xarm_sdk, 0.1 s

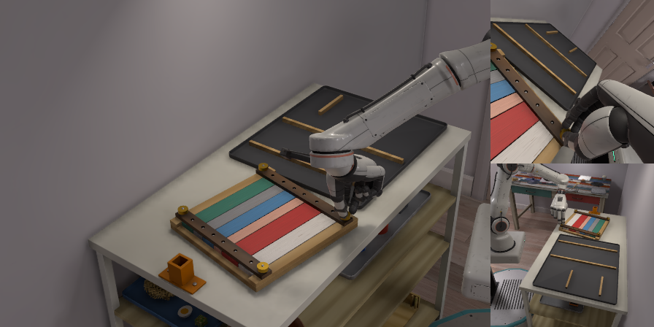R 469 164 69, 1 -3 -100, -17 -99 3, 4, tips 23 57 175, 34 81 178, 9 82 178, -14 57 93, -30 55 84. Base. Camera 140 1529 1132, 33 -77 -55, -93 -36 -4
arm.set_servo_cartesian([469.3, 163.9, 68.5, 178.3, -0.8, -9.8])
arm.set_gripper_position(22)
arm.move_thumb(22.5, 56.8, 175.2)
arm.move_index(33.6, 81.5, 178.4)
arm.move_middle(9.4, 81.9, 178.2)
arm.move_ring(-13.9, 56.8, 93.4)
arm.move_little(-30.0, 55.0, 84.3)
base.move(0.0, 0.0, 0.0)

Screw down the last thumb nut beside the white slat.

arm.set_servo_cartesian([471.8, 163.6, 62.2, 178.1, -0.3, -24.3])
arm.set_gripper_position(42)
arm.move_thumb(27.5, 49.8, 177.2)
arm.move_index(33.7, 81.2, 178.2)
arm.move_middle(8.3, 75.3, 175.3)
arm.move_ring(-14.0, 56.9, 93.3)
arm.move_little(-30.3, 54.9, 84.5)
base.move(0.0, 0.1, 0.0)
